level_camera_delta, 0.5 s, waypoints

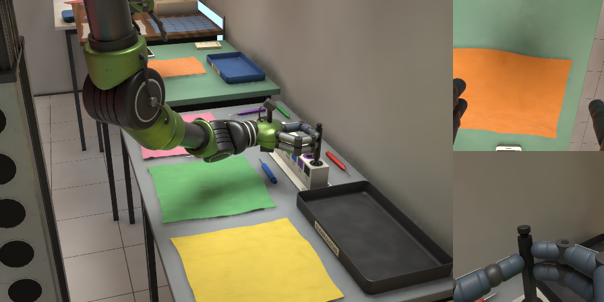R 206 502 1039, 97 -1 -24, -24 0 -97, 6, tips 0 -13 129, 12 11 130, -12 11 130. L -282 458 1720, 0 100 0, -96 0 -28, 126, tips 0 75 145, 12 -74 147, -12 -74 147. Base. Camera 634, 0 46 89, 100 0 0

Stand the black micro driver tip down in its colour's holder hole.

R500513500500500500494t500504498i500496498m500495496 L500500500500500500500 B500500500
